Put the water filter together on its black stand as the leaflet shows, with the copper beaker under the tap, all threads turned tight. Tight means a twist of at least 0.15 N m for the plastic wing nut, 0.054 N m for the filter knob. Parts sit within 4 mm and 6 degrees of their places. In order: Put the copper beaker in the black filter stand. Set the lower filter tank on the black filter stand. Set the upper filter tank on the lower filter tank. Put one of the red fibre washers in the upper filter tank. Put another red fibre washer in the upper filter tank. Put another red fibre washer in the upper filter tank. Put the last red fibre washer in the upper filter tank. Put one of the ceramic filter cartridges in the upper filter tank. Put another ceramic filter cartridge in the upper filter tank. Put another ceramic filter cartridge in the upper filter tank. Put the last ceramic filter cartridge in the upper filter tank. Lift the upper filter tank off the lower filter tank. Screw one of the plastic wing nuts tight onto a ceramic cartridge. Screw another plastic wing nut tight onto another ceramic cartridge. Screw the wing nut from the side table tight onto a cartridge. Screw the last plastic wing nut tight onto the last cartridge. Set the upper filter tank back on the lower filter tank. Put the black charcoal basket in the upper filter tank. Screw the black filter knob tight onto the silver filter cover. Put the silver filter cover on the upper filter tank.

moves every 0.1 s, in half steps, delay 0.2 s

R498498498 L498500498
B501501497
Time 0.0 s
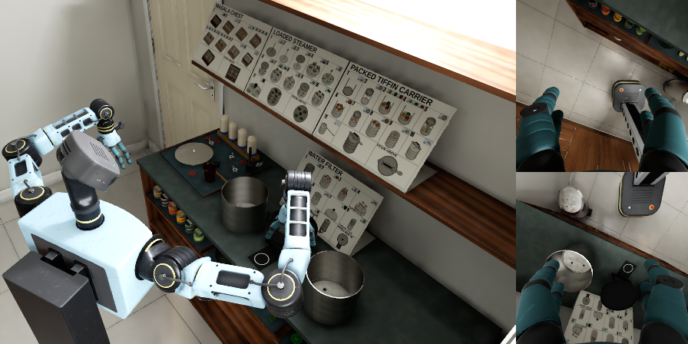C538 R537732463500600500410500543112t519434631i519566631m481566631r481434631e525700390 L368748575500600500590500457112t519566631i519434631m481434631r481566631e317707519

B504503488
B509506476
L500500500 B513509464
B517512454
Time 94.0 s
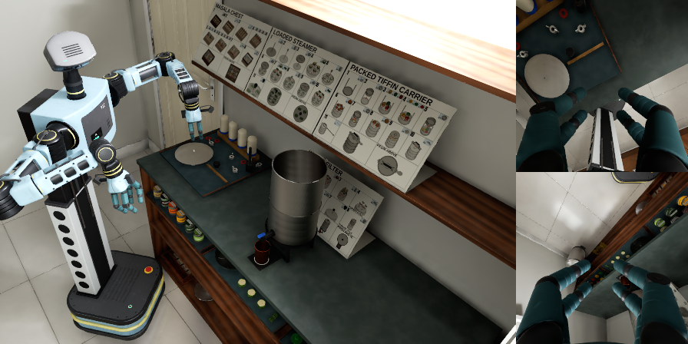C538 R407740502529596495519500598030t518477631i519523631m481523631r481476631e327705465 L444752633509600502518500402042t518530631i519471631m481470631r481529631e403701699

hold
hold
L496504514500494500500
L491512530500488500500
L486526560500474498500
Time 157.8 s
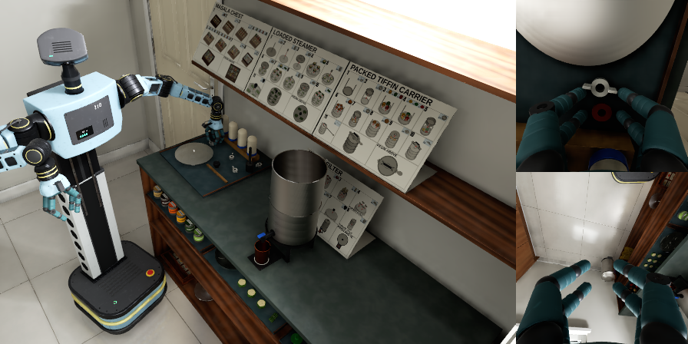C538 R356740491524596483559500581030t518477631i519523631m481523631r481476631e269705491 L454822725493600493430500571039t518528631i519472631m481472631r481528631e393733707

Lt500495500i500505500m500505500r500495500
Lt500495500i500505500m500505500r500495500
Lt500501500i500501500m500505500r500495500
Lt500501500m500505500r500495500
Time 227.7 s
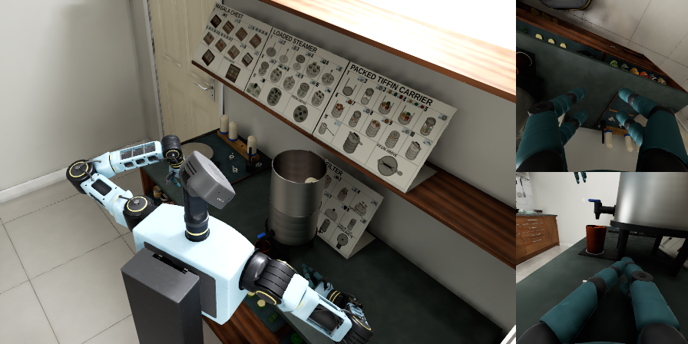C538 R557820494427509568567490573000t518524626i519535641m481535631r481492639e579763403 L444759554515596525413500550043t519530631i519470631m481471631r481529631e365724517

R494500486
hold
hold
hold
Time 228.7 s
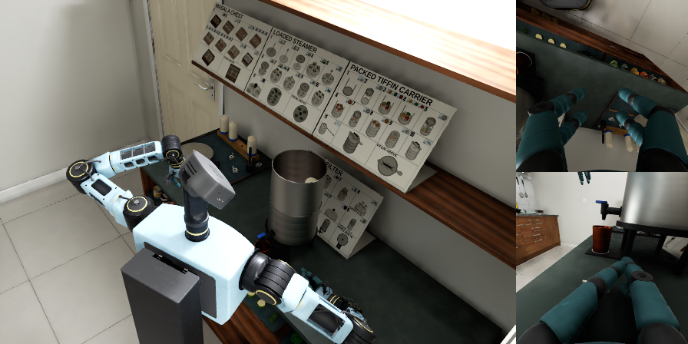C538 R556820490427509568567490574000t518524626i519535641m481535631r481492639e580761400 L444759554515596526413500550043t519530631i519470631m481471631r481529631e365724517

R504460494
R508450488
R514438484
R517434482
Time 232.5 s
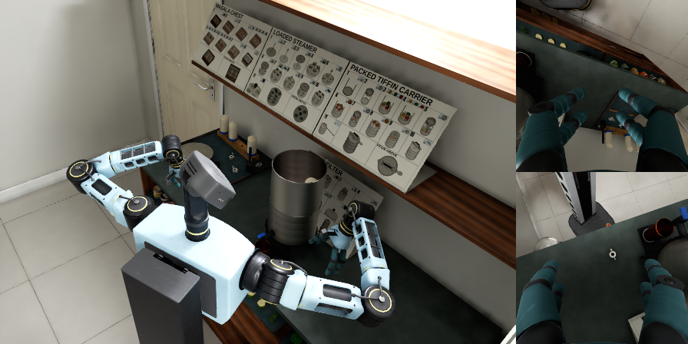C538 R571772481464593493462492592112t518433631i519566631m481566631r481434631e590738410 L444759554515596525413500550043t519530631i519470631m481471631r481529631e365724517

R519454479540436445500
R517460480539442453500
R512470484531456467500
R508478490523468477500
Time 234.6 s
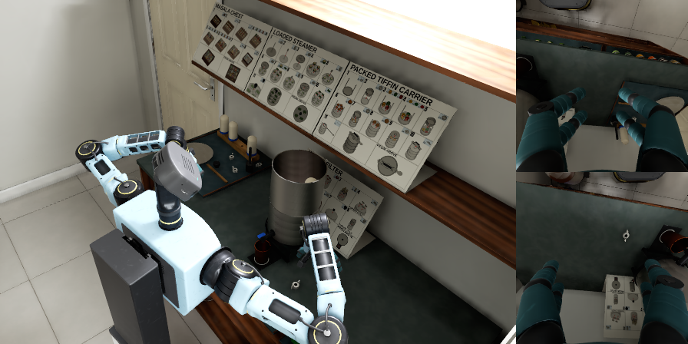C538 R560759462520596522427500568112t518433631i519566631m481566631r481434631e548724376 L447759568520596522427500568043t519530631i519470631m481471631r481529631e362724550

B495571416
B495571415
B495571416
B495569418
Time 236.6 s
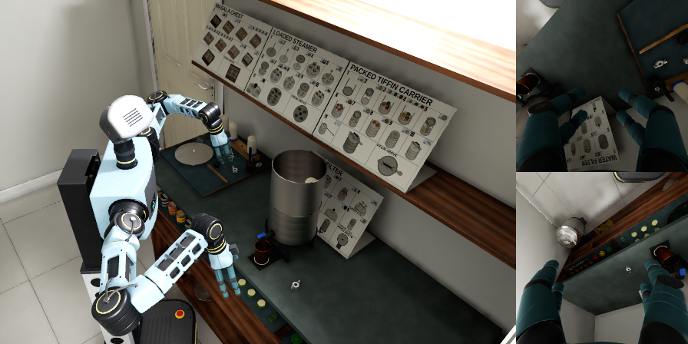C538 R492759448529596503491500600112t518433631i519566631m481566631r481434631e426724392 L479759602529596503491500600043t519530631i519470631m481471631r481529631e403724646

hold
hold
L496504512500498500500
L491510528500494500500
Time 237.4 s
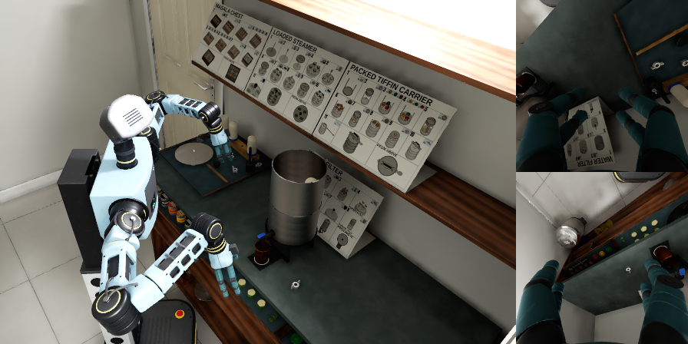C538 R492759448529596502491500600112t518433631i519566631m481566631r481434631e426724392 L478761606529596503489500599043t519530631i519470631m481471631r481529631e399725646

L474544625502476498500
L474546631502474498500e434504486
L472548635502474498500e444506484
L472550635502474498500e456506487
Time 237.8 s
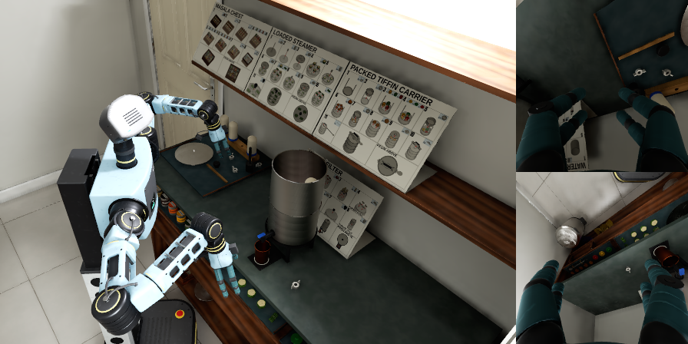C538 R492759448529596502491500600112t518433631i519566631m481566631r481434631e426724392 L474767625530595506477501597043t519530631i519470631m481471631r481529631e385725644

L474550633502474498500e470502491
L482548632502474498500e490500496
L505546622504474498500e518500509
L529544611504474498500e546502515
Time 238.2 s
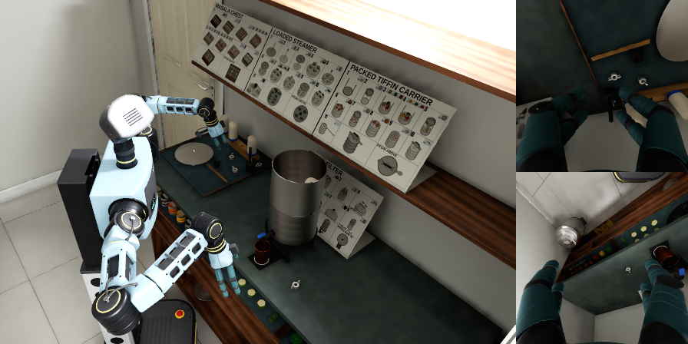C538 R492759448529596502491500600112t518433631i519566631m481566631r481434631e426725392 L470776648530595511463501593043t519530631i519470631m481471631r481529631e377726641

L561540594504476498500
L584536580504476498500
L596530567504478498500
L594526555502480498500
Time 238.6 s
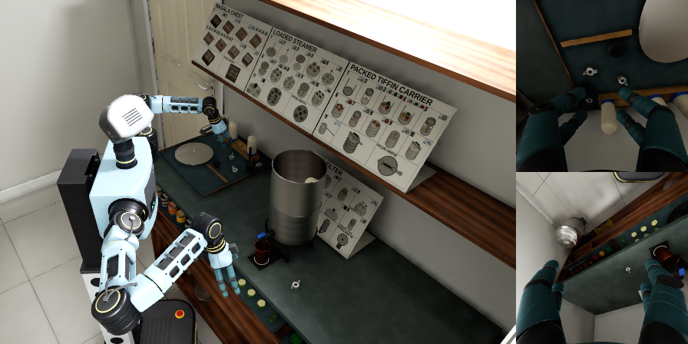C538 R492759449529596502491500600112t518433631i519566631m481566631r481434631e426725392 L473784668528595516450500587043t519530631i519470631m481471631r481529631e383726643

L577520540502484498500
L553512528502488496500
L530506513
L514500504
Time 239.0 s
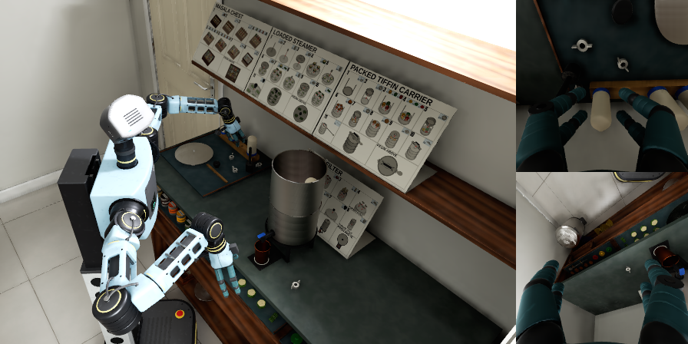C538 R492759449529596502491500600112t518433631i519566631m481566631r481434631e426725392 L488789679526595519440500580043t519530631i519470631m481471631r481529631e401727646

hold
hold
hold
hold
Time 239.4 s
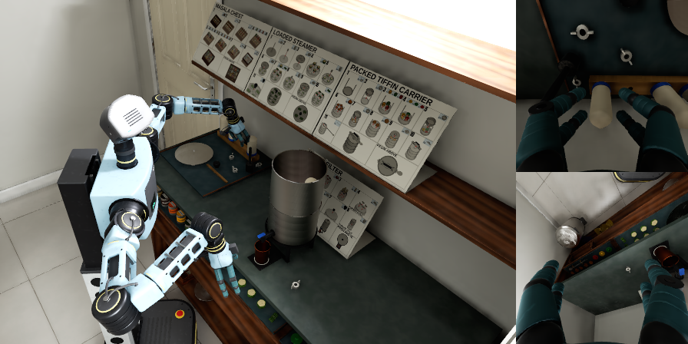C538 R492759449529596502491500600112t518433631i519566631m481566631r481434631e426725392 L492790681527594521438500578043t519530631i519470631m481471631r481529631e405728646

hold
hold
L498498496
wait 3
L506502504t500506500i500494500m500493500r500506500
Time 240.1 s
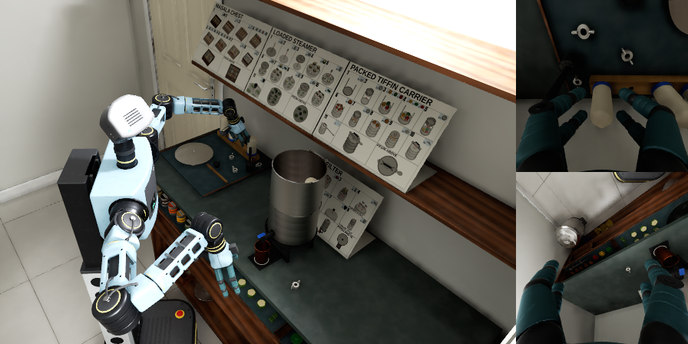C538 R492759449529596502491500600112t518433631i519566631m481566631r481434631e426725392 L493790680527594521438500578043t519530631i519470631m481471631r481529631e405728646

L516508512
L535516527r500506500
L549524539i500497500
L557526544
L553524544
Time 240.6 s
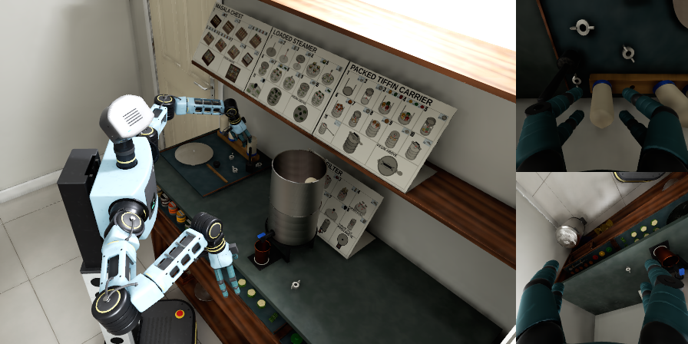C538 R492759449529596502491500600112t518433631i519566631m481566631r481434631e426725392 L495791682527594521438500578053t519535631i519466631m481465631r481534631e409728646

L541516533502500500500
L525510521
hold
L502500502
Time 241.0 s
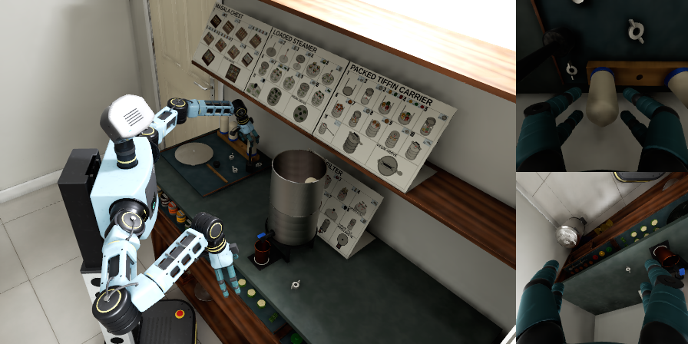C538 R492759449529596502491500600112t518433631i519566631m481566631r481434631e426725392 L504796690527594520438501579055t519536631i519465631m481464631r481536631e422731643

hold
hold
hold
Lt500495500i500505500m500505500r500495500
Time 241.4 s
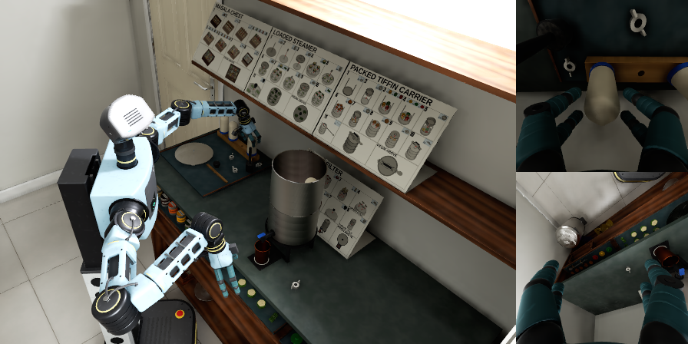C538 R492759449529596502491500600112t518433631i519566631m481566631r481434631e426724392 L506796691527594521438500579055t519536631i519464631m481464631r481536631e425731642

hold
Lt500495500i500505500
Lt500495500i500505500m500505500r500495500
Lt500495500i500505500m500505500r500495500
Lt500495500i500505500
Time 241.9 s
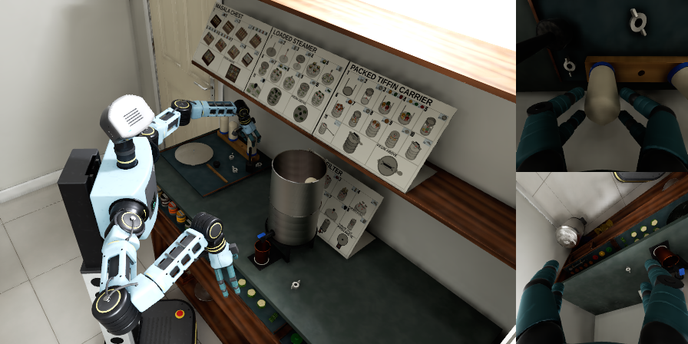C538 R492759449529596502491500600112t518433631i519566631m481566631r481434631e426725392 L506796691527594521438500579046t519531631i519469631m481468631r481532631e425731642

Lt500495500i500505500m500505500r500495500
Lt500495500i500505500m500504500r500495500
Lt500501500i500501500m500504500
Lt500497499i500505498m500504499r500496499
Lt500491497i500515495m500514496r500487496
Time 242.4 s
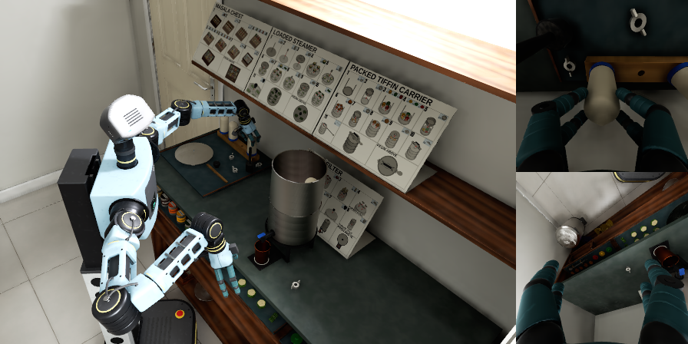C538 R492759449529596502491500600112t518433631i519566631m481566631r481434631e426725392 L506796691527594521438500579036t519526631i519474631m481473631r481526631e425731642

Lt500487497i500519495m500517495r500483495
Lr500483495
Li500517495
Lt500490497
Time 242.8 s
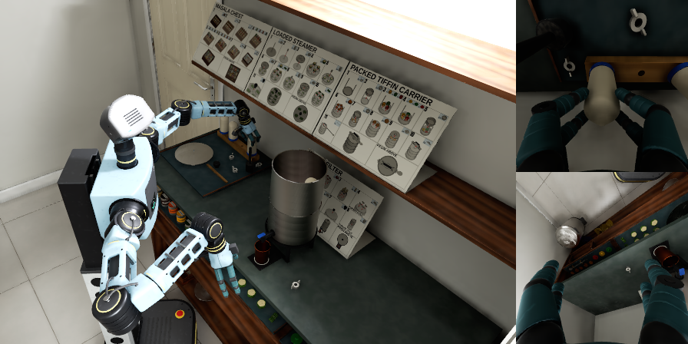C538 R492759449529596502491500600112t518433631i519566631m481566631r481434631e426725392 L506796691527594521438500579033t519524630i519475631m481475630r481525631e425732642

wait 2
L498492500
L498484500
L498472500
L498462498t499489496i500520493m500519494r500482494
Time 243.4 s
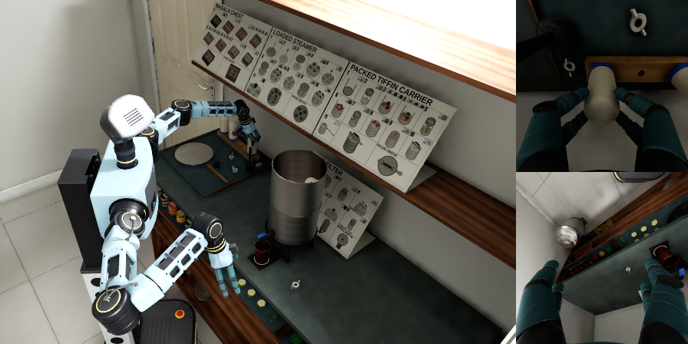C538 R492759449529596502491500600112t518433631i519566631m481566631r481434631e426725392 L506796691527594521438500579032t519524630i519475631m481475630r481525631e425731642

L498456498t499487496i500522492m500521493r500479493e496480502
L498454498t499485496i500524491m500523492r500477492
L488462490
L477472479
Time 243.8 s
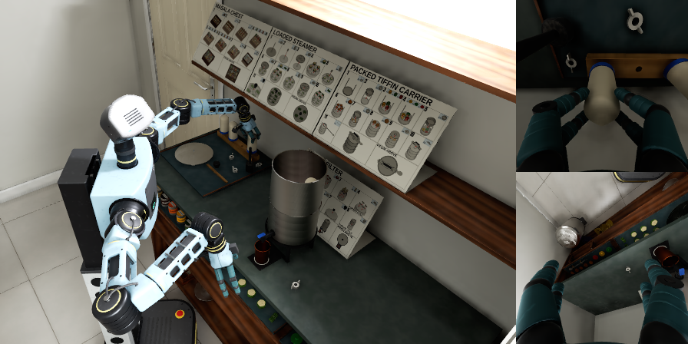C538 R492759449529596502491500600112t518433631i519566631m481566631r481434631e426724392 L506791691527594521438500579032t519524630i519476631m481475630r481524631e425730642

L455482463
L433484450500502500500
L416478432500510500500
L404468419500518500500
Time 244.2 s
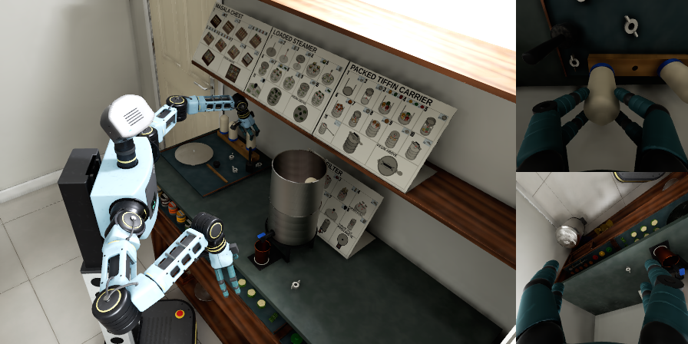C538 R492759449529596502491500600112t518433631i519566631m481566631r481434631e426724392 L503787689527594522438500578031t519523630i519476631m481475630r481524631e419727644

L404452411498526500500
L412434411498534500500
L428418416498538502500
L442406422498540502500
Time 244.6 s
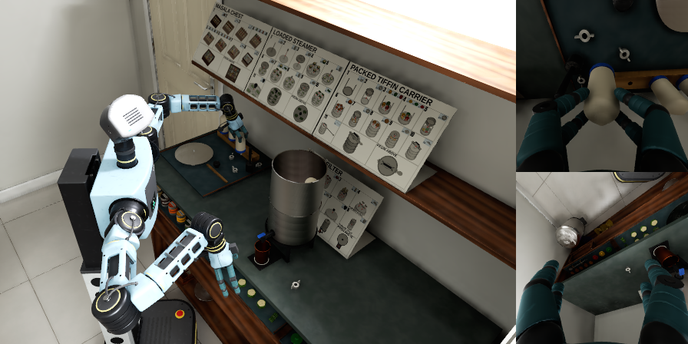C538 R492759449529596502491500600112t518433631i519566631m481566631r481434631e426724392 L489782676529594520444499583031t519523630i519476631m481475630r481524631e399727646

L454394427498542502500
L460384431498542500500e474504491
L466378433498542500500e490506498
L468378433498542500500e504506500
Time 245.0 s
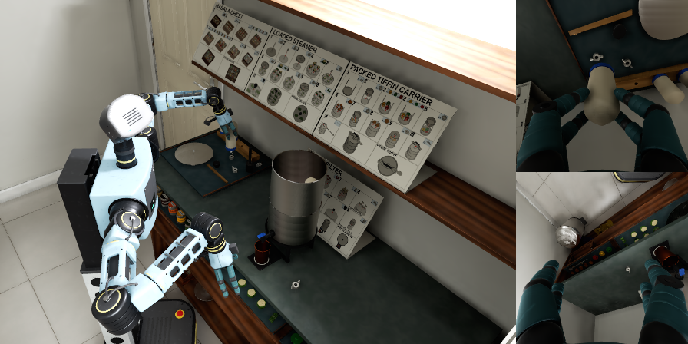C538 R492759449529596502491500600112t518433631i519566631m481566631r481434631e426724392 L478768663532594513464499593031t519523630i519476631m481475630r481524631e385726644

L472380431500542502500
L480380429500544502500
L496382424500544502500
L514386420498544500500
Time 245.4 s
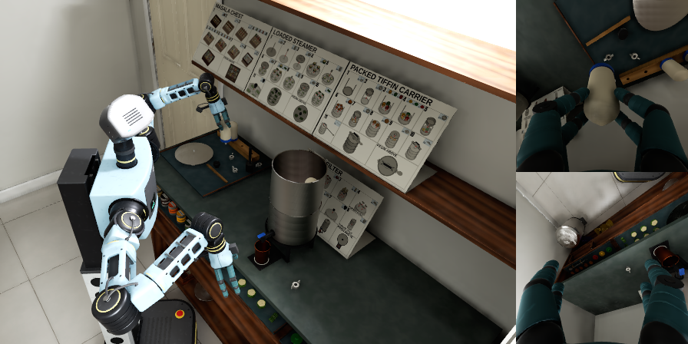C538 R492759449529596502491500600112t518433631i519566631m481566631r481434631e426724392 L473748652534594505487500599031t519523630i519476631m481475630r481524631e384727644

L534396417498544500500
L548402415498542500500
L560406414500542500500
L565406410500542500500
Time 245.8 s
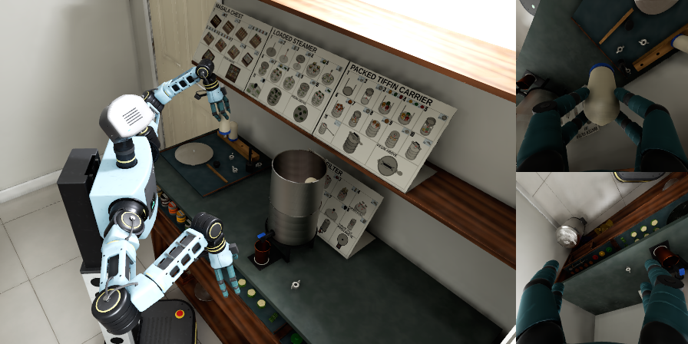C538 R492759449529596502491500600112t518433631i519566631m481566631r481434631e426724392 L474729639534594496512500599031t519523630i519476631m481475630r481524631e395724646

L567406410500544498500e615442473
L567408408500544498500e605426461
L560414418500540498500e583424456
L550424429500532498500e563430456
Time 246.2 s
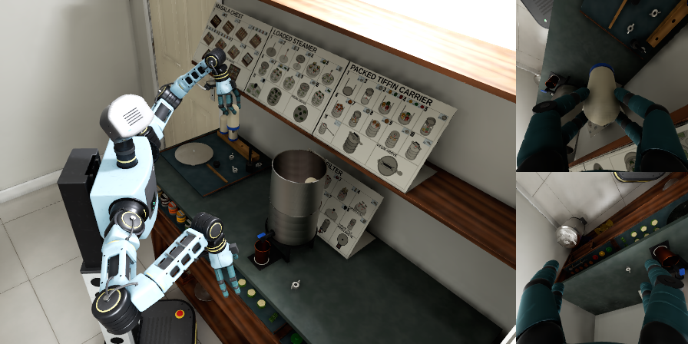C538 R492759449529596502491500600112t518433631i519566631m481566631r481434631e426724392 L485713624531594488536500593031t519523630i519476631m481475630r481524631e415716644

L536444447500524498500e545444463
L523460463500516498500e531462471
L513478480500510498500e517478482
hold
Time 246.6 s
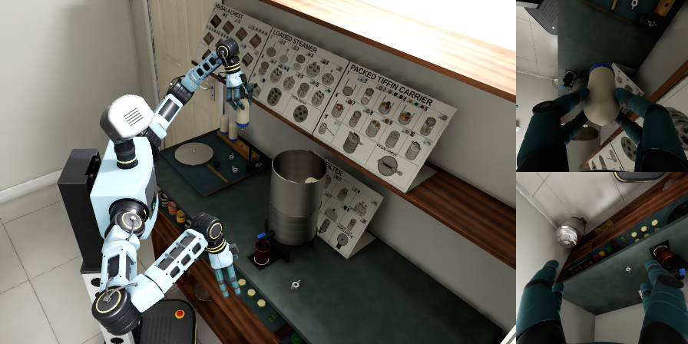C538 R492759448529596502491500600112t518433631i519566631m481566631r481434631e426724392 L495700611528594481555500584031t519523630i519476631m481475630r481524631e428703636

hold
hold
hold
hold
